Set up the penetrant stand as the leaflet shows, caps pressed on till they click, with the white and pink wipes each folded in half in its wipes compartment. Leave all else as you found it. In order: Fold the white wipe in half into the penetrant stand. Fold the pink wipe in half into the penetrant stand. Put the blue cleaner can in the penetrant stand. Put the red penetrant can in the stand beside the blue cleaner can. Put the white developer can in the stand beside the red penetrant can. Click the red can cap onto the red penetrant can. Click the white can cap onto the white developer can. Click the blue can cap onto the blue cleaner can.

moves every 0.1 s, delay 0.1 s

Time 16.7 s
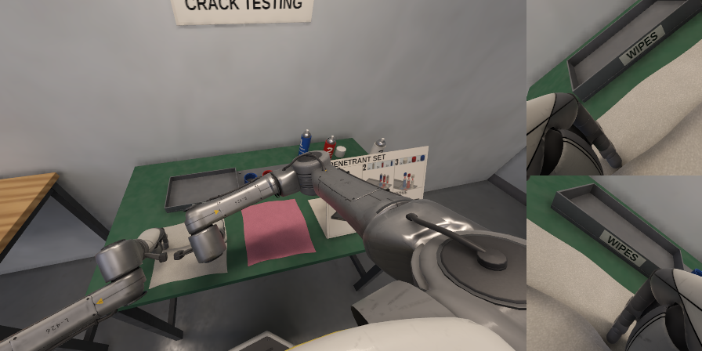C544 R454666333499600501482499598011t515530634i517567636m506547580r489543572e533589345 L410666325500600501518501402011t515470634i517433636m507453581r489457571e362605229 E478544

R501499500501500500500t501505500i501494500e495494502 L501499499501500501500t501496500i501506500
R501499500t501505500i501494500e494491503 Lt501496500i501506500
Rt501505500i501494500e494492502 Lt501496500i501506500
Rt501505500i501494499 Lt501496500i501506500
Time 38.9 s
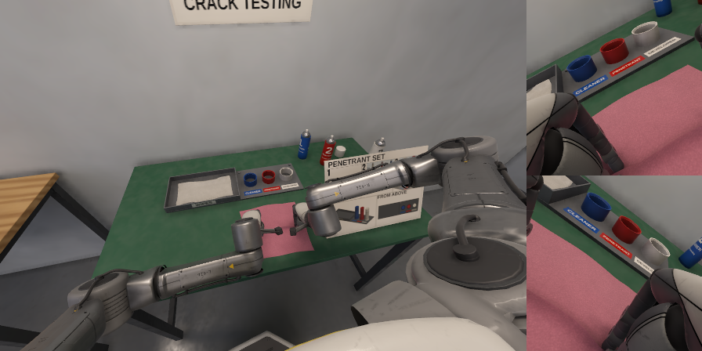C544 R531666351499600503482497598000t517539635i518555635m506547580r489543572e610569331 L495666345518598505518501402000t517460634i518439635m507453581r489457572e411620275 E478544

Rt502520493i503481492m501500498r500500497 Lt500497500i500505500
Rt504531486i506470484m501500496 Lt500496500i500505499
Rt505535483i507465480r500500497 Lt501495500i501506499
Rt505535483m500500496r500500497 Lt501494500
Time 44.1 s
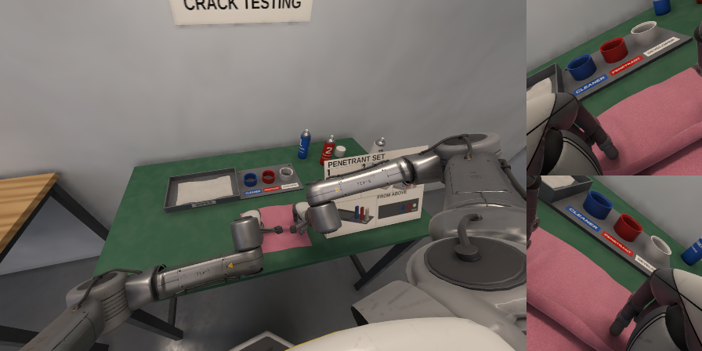C544 R531664350500600498482502598027t514520634i516580635m507547576r489544569e610566331 L495665343519598501518498402026t514479634i516419635m507453579r489457571e411620275 E478544

R499498499497500498500t500501500i500499500 L496498499497501500500t500499500i500501500
R499498499497500497500 L494498498497500501500
R499499499497500496500 L492499498496500502500e497493506
R499499499497500496500 L492499498496501502500
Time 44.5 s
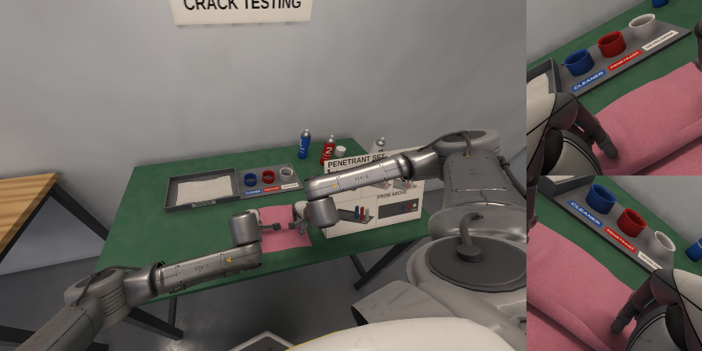C544 R531664350503600493482507598027t514521634i516581635m507547580r489544571e609565332 L493664343519598496517493402027t514479634i516419635m507453580r489457571e410618276 E478544

R499499500497500496500 L493498498496501502500
R499499500497500496500 L493498498496501502500
R499499499497501496500 L493499498496500502500
R498498499497501496500 L493499498496500502500
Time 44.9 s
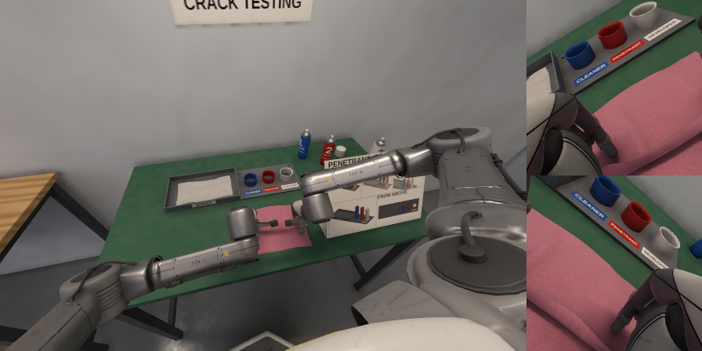C544 R531664350509599488483513598027t514521634i516581635m507547581r489544571e606565334 L490664342516598490516487402027t514479634i516419635m507453580r489457571e409616278 E478544

R498499499498500497500 L494499498497500502500
R499502499 L496501499498500501500
R500503499 L498503499
R500503499 L500503499
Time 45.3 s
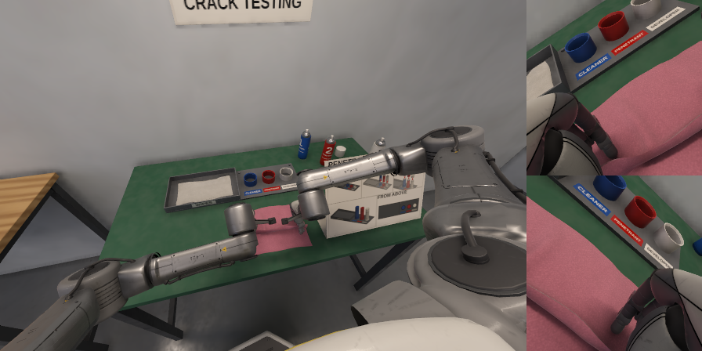C544 R531664350513598485484517597027t514521634i516581635m507547581r489544571e604565335 L488665342513598485517483403027t514479634i516419635m507453580r489457571e408615279 E478544

R499502500 L500502500
R499501501 L499502502
R499501504499500500500e496498503 L498502504
R498501508 L498501508
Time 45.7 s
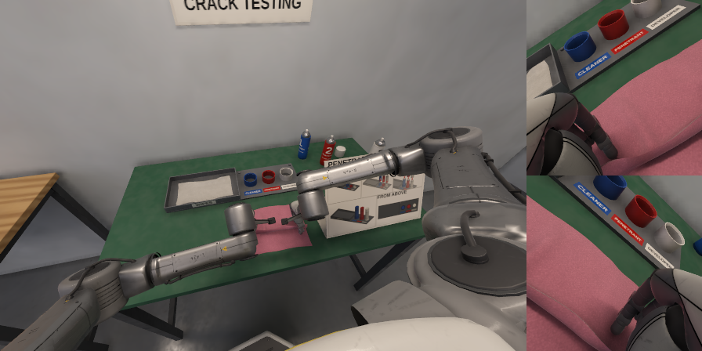C544 R531665351513598486484516597026t514521634i516579635m507547581r489544571e604566336 L488665343513598485517483403026t514479634i516421635m507453580r489457571e408615279 E478544

R497501512i500504501 L497501512
R496500515i499506501 L497501514i499494501
R497500516i499508501 L496501515e502492508
R497500515i499509501 L496500516i499491502
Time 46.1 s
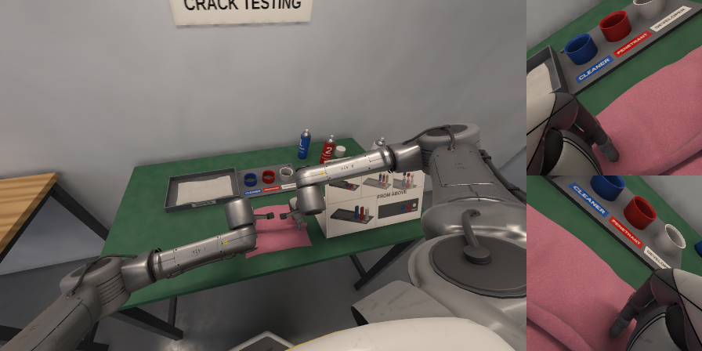C544 R530665356513598485484517597024t514521634i517576635m507547581r489544571e602565337 L487665348513598485517483403024t514479634i517425634m507453580r489457571e409613281 E478544

R497500515i499509501 L496500516i499490502
R497501516i499510501 L496501515i499490501
R497501515i499510501 L496501514i499489501
R497501513i499511501 L496501512i499488501
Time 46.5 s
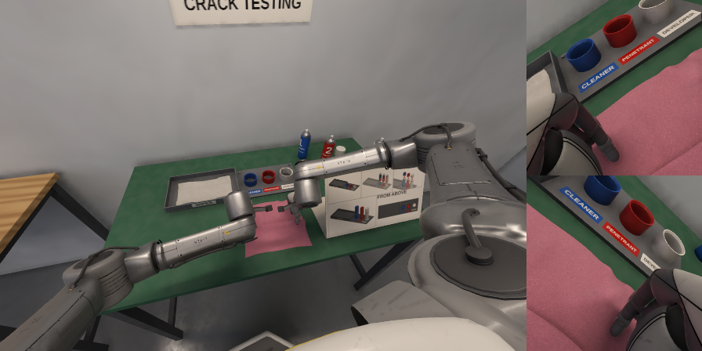C544 R529665362513598485484517597025t514521634i516577635m507547581r489544571e601564339 L486665354513598485516483403024t514479634i517424635m507453580r489457571e411611284 E478544

R498501510i499511501 L497501510i499488501
R498501507i499511501 L498501507
R499500505i499512501 L498500505i499488500
R499497502 L498497502i499488500
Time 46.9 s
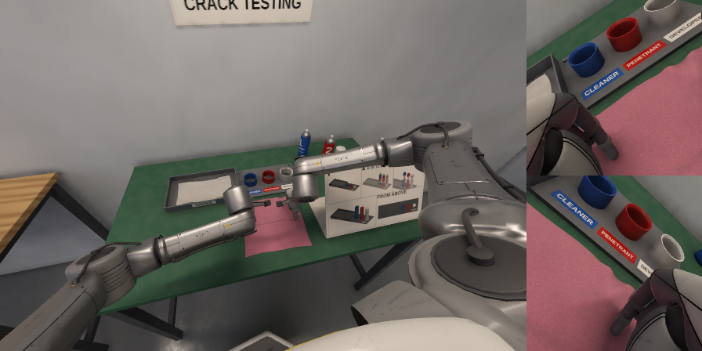C544 R528665367513598485484517597025t514521634i516578635m507547581r489544571e599564340 L485665359513598485516483403026t514479634i517421636m507453580r489457571e412609286 E478544

R500494500 L499494500
R500492496 L500492496
R500491494i501496500 L500492494i500506500
Ri501492500 L500495495i500509500
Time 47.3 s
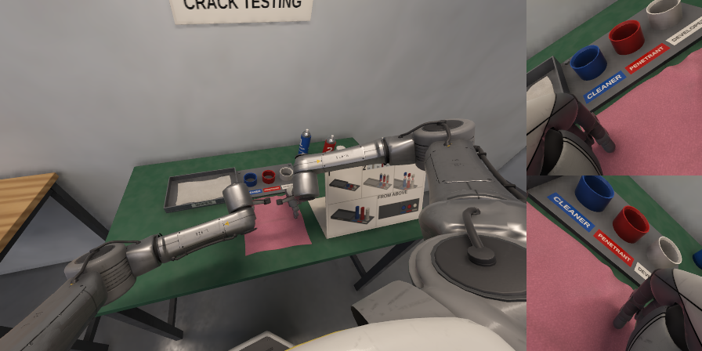C545 R528663366513598485484517597031t514521634i515590636m507547581r489544571e600563338 L485663358513598485517483403031t514479634i516410636m507453580r489457571e411609285 E478544

Ri501492499
R500499499
hold
hold
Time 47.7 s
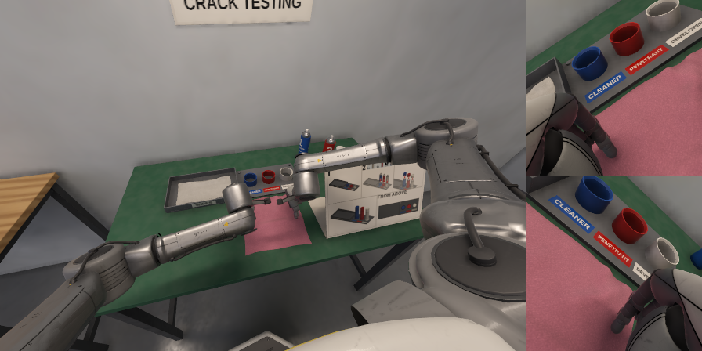C544 R528662366513598485484517597027t514521634i517581635m507547581r489544571e601562339 L485662358513598485517483403027t514479634i516418636m507453580r489457571e411609286 E478544

R499501497502500500500 L499501497502500500500i501502500
R500503496505500500500t501503500i500497500 L500503496505500501500t500497500i500506500
R500503495507499501500t501507500i500493500 L500503495507500501500t501494500i500509500
R500501495507499501500t502510500i500490500 L500501495507499501500t502491500i500506500
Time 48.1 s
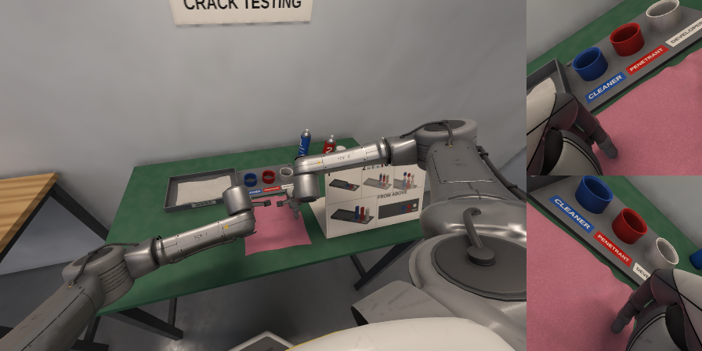C544 R528663365513598488484514598026t514521634i517581635m507547581r489544571e601563338 L485663357513598488517486402026t514479634i516420636m507453580r489457571e411610284 E478544

R500501495508499501500t500503500i500497500m500500499 L500501495507499501500t501496500i500506500
R500501495508499501500t501513497i501487497m500500497r500500498 L500502495507499501500t501496500i500504500e498504495
R500502495507499501500t500501500i500499500m499500500r500499500 L500502496507500501500i500504499
R500501496505500501500 L500501496506500501500t501490498i502511497m500500498r500500498
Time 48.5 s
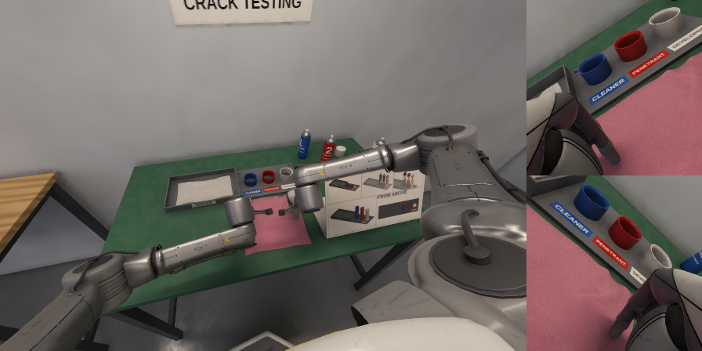C544 R528664364511599499482503598014t515529634i517572635m507547580r489544571e602565337 L485664356511599499518497402015t515472634i516428636m507453580r489457571e410613281 E478544

R499501497503500501500t500509498i501492498m500500499r500500499 L499501497t500498500i500501500m499500500r501500500
R499502499t499499501i499501501m500500501r500500501 L499502498t500496499i500504499r500500499
R499503499t500502500i500499500 L500503499t500493498i500507498m500500497r500499498
R500503499t500508498i501493498m500500499r500500499 L500503499t499502501i499497501m500500501r500500501
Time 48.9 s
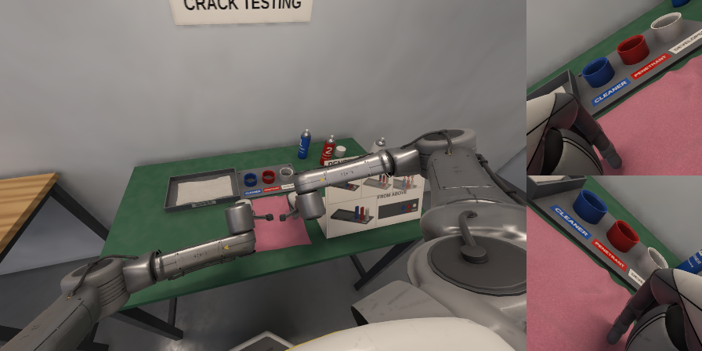C544 R528665364509599504482498598002t516537633i517565634m507547579r489543570e602568336 L485665356510599504518502402008t516467634i517433635m506453580r490457571e409614280 E478544

R500503499t499497500i499502500m500500501r500501500 L499503499t499504501m500500501
R499503498t499496501i499503501m500500501 L499503498
R499501498m500500501r500500501 L499502498
Rt499492502 Lt499504501
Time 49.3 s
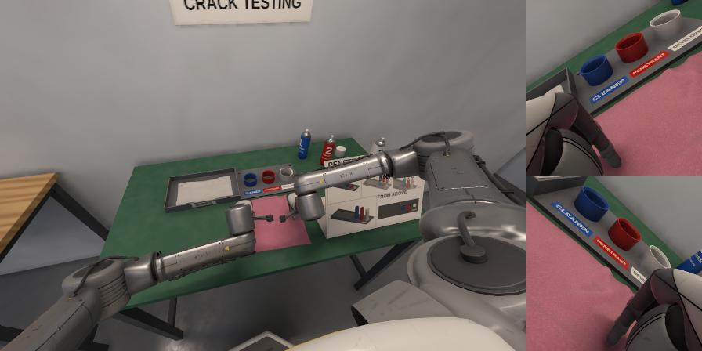C544 R528667364509599504482498598003t517538633i517567634m507547580r489544571e602569336 L485667356510599504518502402007t516465634i516432636m507453580r490457571e409614280 E478544

Rt499496502 Lt500501501i500502500
Rt500499501i500497500 Lt500499500i501504499
Rt500507498i501491497m500500499r500500499 Lt501488497i502514496m500500497r500500497
Rt501518494i503480493m500500496r500500497 Lt502479493i504523492
